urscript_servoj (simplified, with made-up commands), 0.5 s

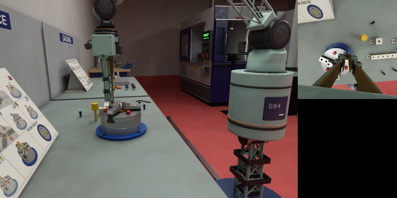R joints 83 44 99 0 37 21, 133 -794 138, 0 0 -100, -97 23 0, 10. Torso joints 219. Camera 978 -755 307, -96 15 -22, 15 99 -1
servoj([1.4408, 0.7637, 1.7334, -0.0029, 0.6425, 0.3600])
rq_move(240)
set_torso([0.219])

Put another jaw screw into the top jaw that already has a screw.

servoj([1.4489, 0.7598, 1.7431, -0.0011, 0.6413, 1.0691])
rq_move(225)
